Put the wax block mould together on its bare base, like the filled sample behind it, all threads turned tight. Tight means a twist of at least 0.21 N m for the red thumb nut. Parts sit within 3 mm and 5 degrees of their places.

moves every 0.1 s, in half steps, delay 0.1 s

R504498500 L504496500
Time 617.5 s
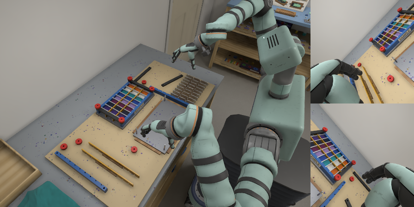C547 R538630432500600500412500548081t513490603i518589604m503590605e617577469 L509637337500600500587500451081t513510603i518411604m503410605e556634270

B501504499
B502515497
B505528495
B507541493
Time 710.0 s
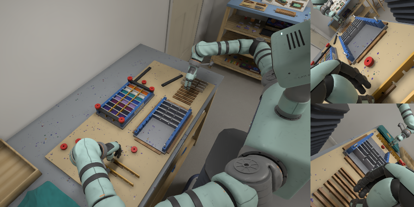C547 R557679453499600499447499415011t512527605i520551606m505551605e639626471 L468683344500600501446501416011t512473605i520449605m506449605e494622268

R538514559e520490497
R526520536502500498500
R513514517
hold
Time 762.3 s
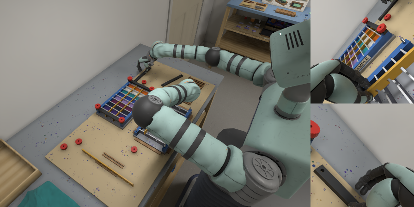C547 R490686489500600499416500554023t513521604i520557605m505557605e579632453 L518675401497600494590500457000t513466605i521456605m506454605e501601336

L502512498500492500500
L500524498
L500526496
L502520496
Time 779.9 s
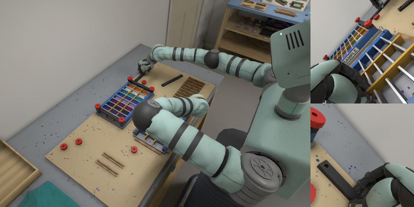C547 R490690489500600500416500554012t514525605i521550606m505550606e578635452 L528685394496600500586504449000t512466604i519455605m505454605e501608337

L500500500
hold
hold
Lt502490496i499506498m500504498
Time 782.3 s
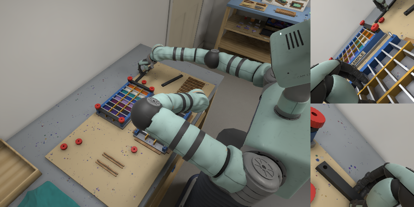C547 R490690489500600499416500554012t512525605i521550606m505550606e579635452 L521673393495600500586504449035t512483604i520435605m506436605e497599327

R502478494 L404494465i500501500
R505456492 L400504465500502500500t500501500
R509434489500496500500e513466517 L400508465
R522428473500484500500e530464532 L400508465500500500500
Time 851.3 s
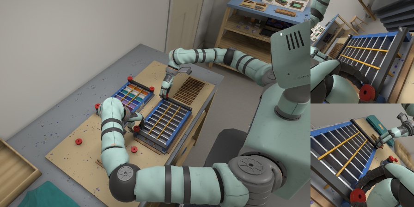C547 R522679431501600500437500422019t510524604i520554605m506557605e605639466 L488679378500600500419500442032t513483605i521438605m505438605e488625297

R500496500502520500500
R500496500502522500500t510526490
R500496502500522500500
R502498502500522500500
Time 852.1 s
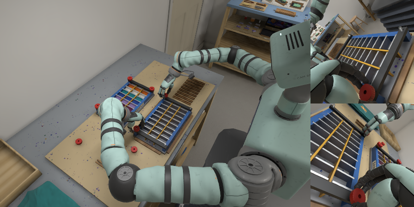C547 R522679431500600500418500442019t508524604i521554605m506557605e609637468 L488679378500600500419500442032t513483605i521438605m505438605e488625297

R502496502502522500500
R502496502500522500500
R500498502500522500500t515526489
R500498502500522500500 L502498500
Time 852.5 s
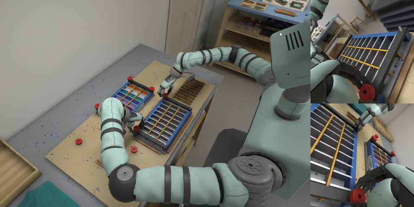C547 R522679431500600500411500455020t508524604i521554605m506557605e610636468 L488679377500600500419500442032t513483605i521438605m505438605e488625297

R502498500500514500500
R504496496t515527489i497486495m499488495
hold
hold
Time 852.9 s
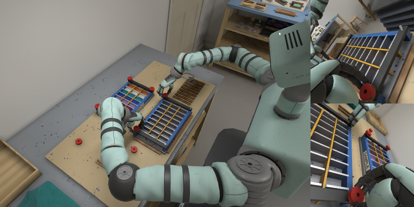C547 R521679432500600500408500462019t510524604i521556605m505555605e611636468 L488679378500600500419500442032t513483605i521438605m505438605e488625297

Rt508514496i498492498m499494498
Rt499500500i500499500m501500500
Rt500499500i500501500m500501500
R504498496t501499500i500502500m500501500
Rt502498500i500502500m500501500
Rt502498500i500503500m500502500
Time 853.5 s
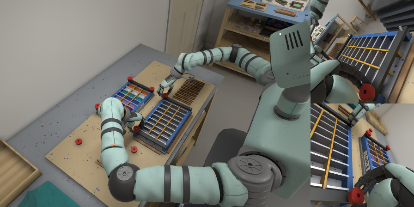C547 R522679432500600500407500462024t509521604i521558605m505558605e611636468 L488679378500600500419500442032t513483605i521438605m505438605e488625297

Rt503494500i499504500m500505500
Rt502496500i499503500m500506500
Rt502497500i499501500m500504500
Rm501500500
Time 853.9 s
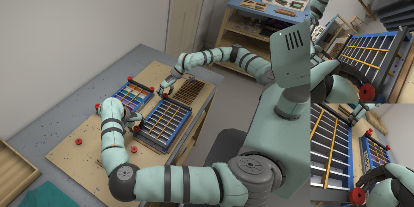C547 R522679432500600500407500462033t511517604i520562606m505563605e611636468 L488679378500600500419500442032t513483605i521438605m505438605e488625297

Rm500498500
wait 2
R499472492t501498501i500502500m500502500 L500466498500498500500t500502500i499498500m500498500
R493450479500498500500 L494440496500494500500
R479462450500492500500 L478450492500484500500
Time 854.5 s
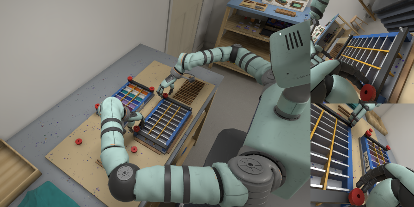C547 R521675431500600500407500462035t512515605i520563606m505562605e609633468 L487674378500600500420500441034t513484605i520437606m505437605e488622296

R464486421500486500500 L461474489500470500500
R457496407500484500500 L451488486500464500500
R457498405500484500500 L451496488500464500500
R459496407500484502500 L453496489500464502500
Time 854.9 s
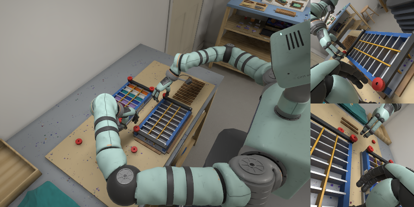C547 R512672411501600500413501451036t513515605i520564606m505564605e593635462 L477669375501600500438500422036t513485605i520437606m505436605e488620292

R461496407500484502500 L455496489500464502500
R461496407500484500500 L455496489500464502500e503492488
R461496407500484500500 L455498489500464500500e500492496
R460496409500484502500 L455496491500464500500
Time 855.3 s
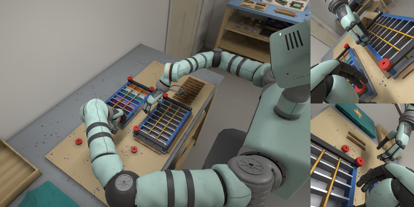C547 R502672390501600501419502441036t513515605i520564606m505564605e577635450 L466669373501600499461500408036t513485605i520437606m505436605e489618289

R461498407498484502500 L453496491500464502500
R461498407498484502500 L453496491502464502500
R460500409500484502500 L455496491502464502500
R462512413500484502500 L457496491500466502500
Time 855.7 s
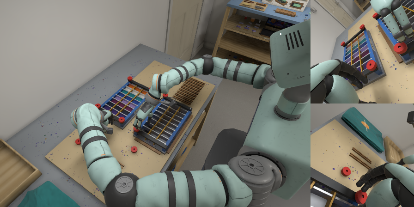C547 R493672372501600501426501432036t513515605i520564606m505564605e563635433 L456670372501600500485500401036t513485605i520437606m505436605e489617287

R465530423500486502500 L455496491500464502500
R477548450500492502500 L455496491500464502500
R492558475498496502500 L455496491500464502500
R499538492 L456496493500464502500
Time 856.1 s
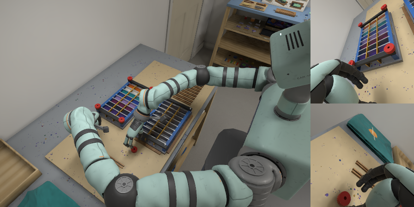C547 R486681358501600501433502426036t513515605i520564606m505564605e559640420 L445670369500600500513500401036t513485605i520437606m505436605e489616288

L456496493500464502500e499488516
L455502491500464500500
R504496502 L455506491500464500500
L455522491500464502500
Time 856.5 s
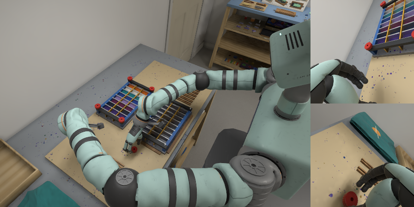C547 R486685357501600500433501426036t513515605i520564606m505564605e559641419 L433671367501600500543500410036t513485605i520437606m505436605e489614291

L457536491500466502500
L470554494500476502500
L484564497500486502500
L494542498500492502500
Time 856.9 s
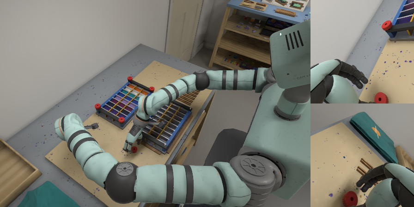C547 R486685357501600500433501426036t513515605i520564606m505564605e559641419 L425681366500600500559500419036t513485605i520437606m505436605e488620296

hold
hold
hold
hold
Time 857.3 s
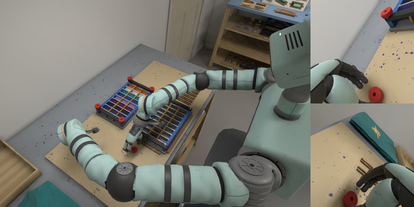C547 R486685357501600500433501426036t513515605i520564606m505564605e559641420 L424684366500600500560500420036t513485605i520437606m505436605e488621296

hold
L506496502
R504496502
L506494500
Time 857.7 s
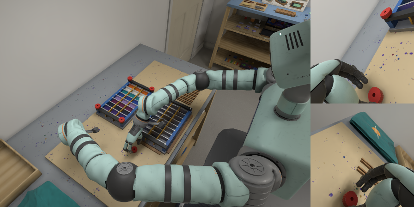C547 R486685358501600500433501426036t513515605i520564606m505564605e559641420 L425684366500600500560500420036t513485605i520437606m505436605e488621296

hold
hold
R504510500 L504508500
R504522498500500502500 L504522500
R502522498 L506522500
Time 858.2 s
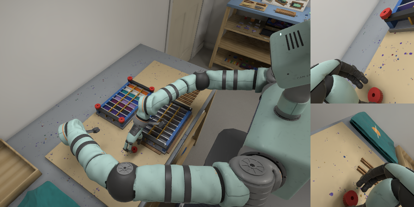C547 R486686357500600500433500426036t513515605i520564606m505564605e559643419 L425686366500600500560500420036t513485605i520437606m505436605e488623297

R502514500 L506516500
R504506502 L504506500500502500500
hold
hold
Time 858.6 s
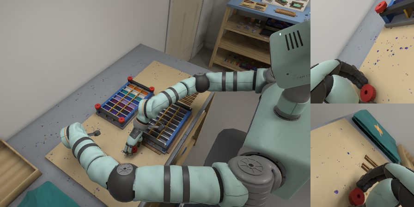C547 R486690357500600500433500426036t513515605i520564606m505564605e560644419 L425690366500600500560500420036t513485605i520437606m505436605e488624297

hold
Rt500507500i500494500m500495500 Lt500494500i500505500m500505500
hold
Rt500507500i500494500m500495500 Li500505500m500505500
Rt500506500i500494500m500495500 Lt500495500i500506500m500505500
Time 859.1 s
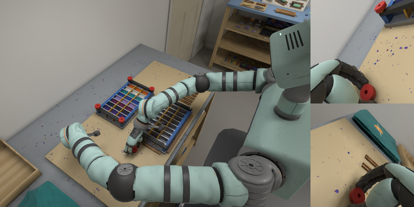C547 R486690357500600500433500426026t513520605i520559606m505559605e560644419 L425690366500600500560500420027t513480605i520441606m505440605e488624297

Rt500506500i500494500m500495500 Lt500496500i500506500m500505500
Rt500502499i500498500m500499500 Lt500501500i500501500m500503500
Rt500507498i499497499m500498499 Lt500495499i500502499m500501499
Rt501509497 Lt501491498i500503499m500502499
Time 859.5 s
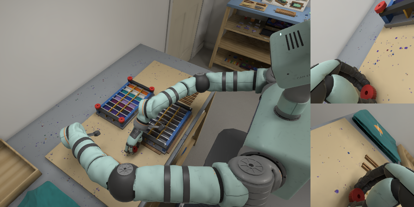C547 R486690357500600500433500426023t513521605i521556606m506557606e560644419 L425690366500600500560500420024t513480605i520444606m505444606e488624297

Rt501510498i499495499m500496499
Li499504499m500503499
Ri499494498
Rm500495498 Li499505499
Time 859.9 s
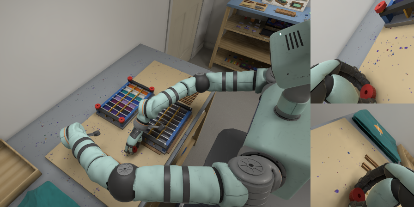C547 R486690357500600500433500426022t513523605i520556606m506557606e560644419 L425690366500600500560500420022t513478605i520444606m505443605e488624297

hold
R504494500
hold
R502490500
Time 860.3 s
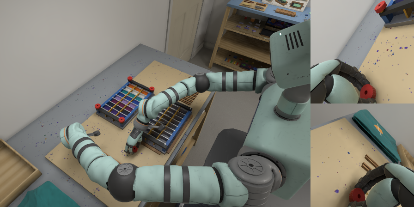C547 R486690357500600500433500426021t513522605i520556605m506556605e560644419 L425690366500600500560500420022t513478605i520444606m505443605e488624297

R502486500
R506470502
R512448507500498500500
R527440520500490500500
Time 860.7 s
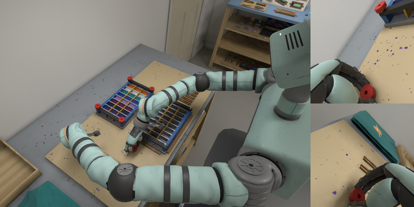C547 R487685358500600500433500426021t513522605i520556605m506556605e559641421 L425690366500600500560500420022t513478605i520444606m505443605e488624297

R551448542500480500500
R572462557500472500500
R582480566500466500500
R583490568500466498500
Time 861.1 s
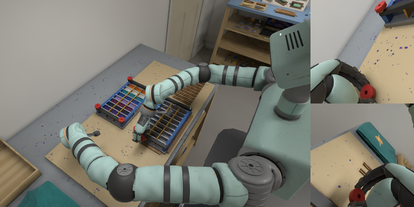C547 R501675369499600501449500414021t513522605i520556605m506556605e567640437 L425690366500600500560500420022t513478605i520444606m505443605e488624297

R584492566500466498500
R584494566500464498500
R583494568500464498500
R583492568500466498500
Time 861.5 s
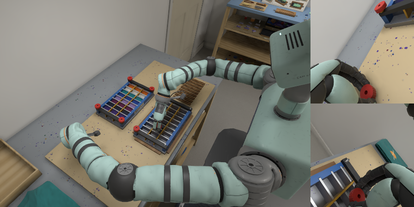C547 R519674384498600501473500404021t513522605i520556605m506556605e580641451 L425690366500600500560500420022t513478605i520444606m505443605e488625297

R583492568500466496500
R583494568500466496500
R584494566500466498500
R584494566500466498500
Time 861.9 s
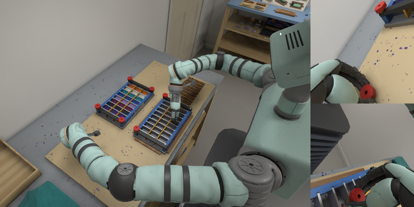C547 R534673397499600500495500400021t513522605i520556605m506556605e595640461 L425690366500600500560500420022t513478605i520444606m505443605e488625297

R583494568500464498500
R572500559500470498500
R553512542500478498500
R530516524500486498500
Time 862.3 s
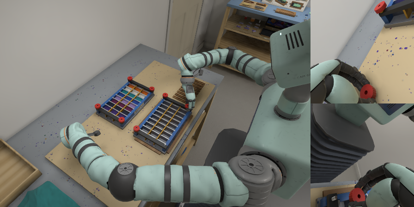C547 R550673410498600500518500402021t513522605i520556605m506556605e608638467 L425690366500600500560500420022t513478605i520444606m505443605e488625297

R513508509
hold
hold
hold
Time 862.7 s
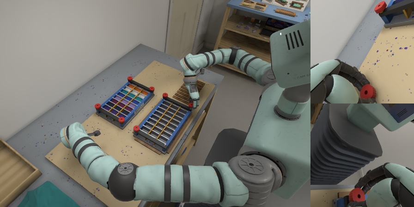C547 R553675412499600500522500403021t513522605i520556605m506556605e609638467 L425690366500600500560500420022t513478605i520444606m505443605e488625297

hold
R500498500502500500500
R500500498504502500500i500496499m499497499
R502500498502514500500
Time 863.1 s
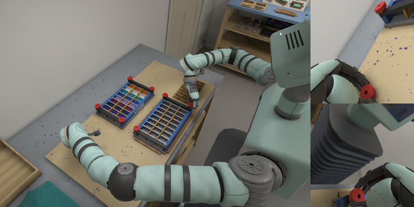C547 R553676412499600501522502402021t513522605i520556605m505556605e609638467 L425690366500600500560500420022t513478605i520444606m505443605e488625297

R502502498500526500500
R502502498500530500500
R502504500500532500500
R502504500500532500500
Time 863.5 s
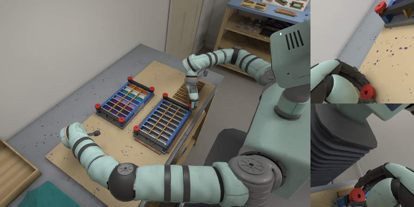C547 R553677412500600502500502400021t513522605i521556605m505557605e614639468 L425690366500600500560500420022t513478605i520444606m505443605e488625297

R502502498500532500500
R502502498500530500500
R502502500500530500500
R502500498500532502500
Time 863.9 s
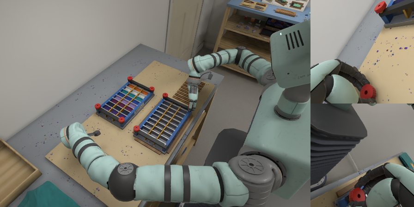C547 R553678412501600502476502403021t513522605i521556605m505557605e619639469 L425690366500600500560500420022t513478605i520444606m505443605e488625297

R502500498500530502500
R502498498500518500500
hold
hold
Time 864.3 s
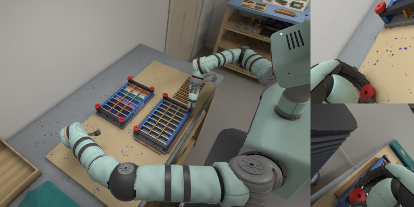C547 R553678412501600502462502407021t512522605i521556605m505557605e622638470 L425690366500600500560500420022t513478605i520444606m505443605e488625297

Rt501507498i499497499
Rt500502500i500499500m500499500
Rt500499500i500501500m500501500
Rt500499500i500501500m500502500
Rt500499500i500502500m500502500
R502498500t500498500i500503500m500503500
Rt500494500i500505500m500504500
Rt501496499m500502500
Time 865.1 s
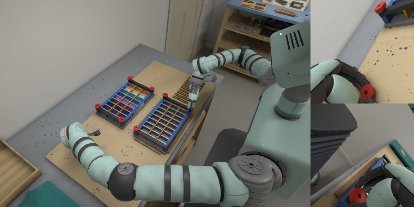C547 R553678412501600502462502407029t512518605i521560605m505561605e622638470 L425690366500600500560500420022t513478605i520444606m505443605e488625297

Ri499502500
Rt501500500
Rm501500500
Rt500501500
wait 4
R502498498
hold
R500498498
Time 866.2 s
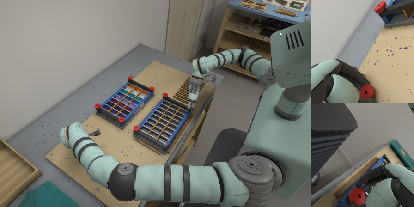C547 R553678412501600502462502407032t513517604i520562605m506561605e622638469 L425690366500600500560500420022t513478605i520444606m505443605e488625297

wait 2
L504494498
L504492498
L502488498
L506484498
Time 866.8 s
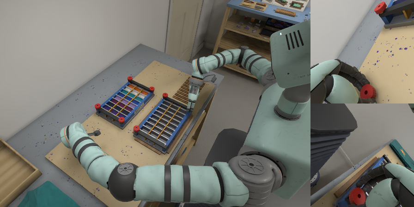C547 R553678412501600502462502407032t513517604i520562605m506561605e622639469 L425689366500600500560500420022t513478605i520444606m505443605e488624297

L534484498500508500500
L565484495500520500500e501470460
L587480490500528500500
L603478489500532498500
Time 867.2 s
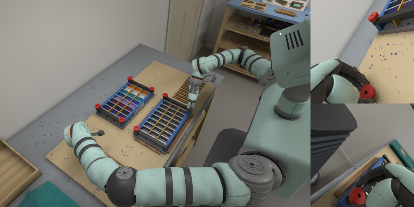C547 R553678412501600502462502407032t513517604i520562605m506561605e622639469 L434686365499600500551500414022t513478605i520444606m505443605e489617288

L607480492500534498500
L609480492498534498500
L609480492498534498500
L607480492500534498500
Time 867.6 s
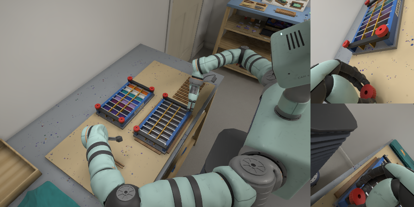C547 R553678412501600502462502407032t513517604i520562605m506561605e622639469 L457682363499600500529500404022t513478605i520444606m505443605e492612276

L607480492500534498500e512482469
L609480492500534498500e512480475
Re498508498 L609480492500534498500
L609480492500536498500
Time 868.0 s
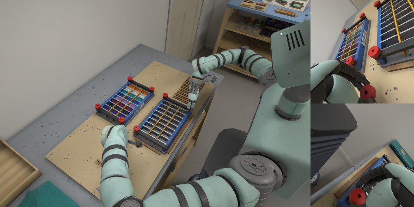C547 R553678412501600502462502407032t513517604i520562605m506561605e622639469 L483678361499600500500500400022t513478605i520444606m505443605e495608270

L609482492498536498500
L607478492498534498500
L607480492500534498500
L603482491500532498500
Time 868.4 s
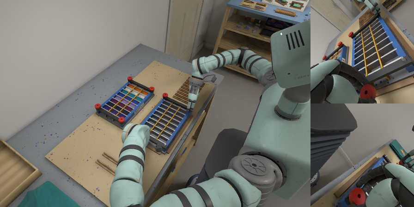C547 R553678412501600502462502407032t513517604i520562605m506561605e622639469 L503674359499600500478500403022t513478605i520444606m505443605e496607267

L583496492500526498500e495494510
L556510496500518498500e493502514
L530508498498510498500
hold
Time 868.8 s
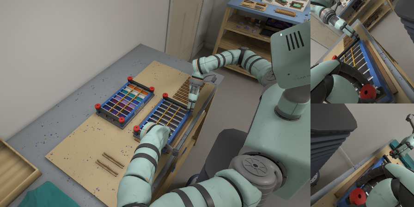C547 R553678412501600502462502407032t513517604i520562605m506561605e621640469 L519675357500600500462500408022t513478605i520444606m505443605e495607269

hold
hold
hold
hold
L500500498
